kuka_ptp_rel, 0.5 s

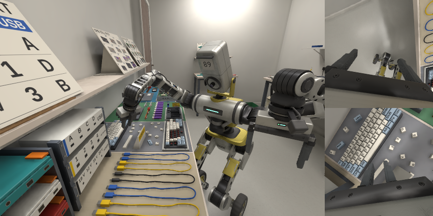R joints 132 21 -132 70 -68 99 122, 521 -260 893, 0 -44 -90, -100 0 0, 26. L joints 150 55 -126 90 -58 106 -140, 400 340 954, 0 0 -100, 19 -98 0, 110. Torso joints 163. Base. Camera 865 384 1239, -64 -68 -35, -72 69 -4

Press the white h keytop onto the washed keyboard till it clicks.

R: PTP_REL {A1 3.77, A2 17.34, A3 4.02, A4 21.00, A5 -9.58, A6 -6.01, A7 -11.48}
L: PTP_REL {A1 0.00, A2 0.03, A3 -0.01, A4 0.08, A5 -0.01, A6 -0.04, A7 0.04}
